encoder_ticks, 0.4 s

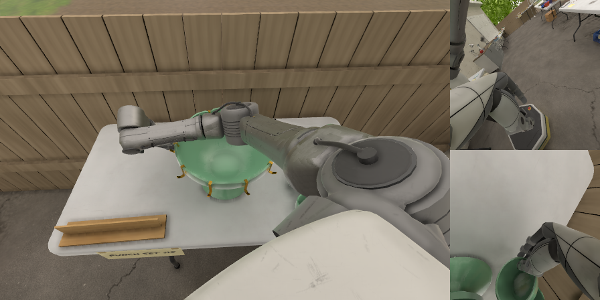R joints 56 27 -67 76 41 -101 17, 656 -229 98, -37 -74 -56, 69 18 -70, 2, tips 16 38 135, 25 56 135, 7 56 136, -11 47 60. L joints 96 69 -90 116 127 -104 -137, 484 300 352, 0 0 -100, 93 -37 0, 21, tips 14 -25 134, 16 -76 135, 7 -47 80, -11 -43 71. Torso joints 773. Base. Head -38 50. Camera 118 -46 726, 50 -39 -77, -61 -79 0
2680,2358,1283,2911,2511,900,2237,2,16,38,135,25,56,135,7,56,136,-11,47,60,3139,2830,1027,3371,3499,860,491,21,14,-25,134,16,-76,135,7,-47,80,-11,-43,71,773,0,0,2048,1620,2621

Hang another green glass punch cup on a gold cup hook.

2680,2357,1283,2911,2511,900,2237,9,16,33,134,26,63,135,7,63,135,-11,46,62,3139,2829,1027,3371,3499,860,491,20,15,-24,134,16,-76,135,7,-47,80,-11,-44,71,773,0,0,2048,1620,2621
